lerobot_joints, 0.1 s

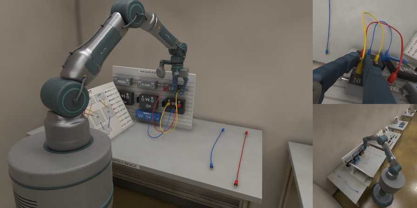R joints 15 40 79 3 54 -19, 679 -159 247, 11 1 -99, -6 100 0, 18. Torso joints 235. Base. Camera -507 -625 593, 85 43 -31, 46 -89 3
{"j1.pos": 14.6, "j2.pos": 40.1, "j3.pos": 79.3, "j4.pos": 2.6, "j5.pos": 54.4, "j6.pos": -19.4, "grip.pos": 20, "t1.pos": 234.7, "forward.pos": 0.0, "left.pos": 0.0, "turn_left.pos": 0.0}

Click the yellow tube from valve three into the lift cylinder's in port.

{"j1.pos": 14.6, "j2.pos": 40.1, "j3.pos": 79.3, "j4.pos": 2.6, "j5.pos": 54.4, "j6.pos": -19.4, "grip.pos": 0, "t1.pos": 234.7, "forward.pos": 0.0, "left.pos": 0.0, "turn_left.pos": 0.0}
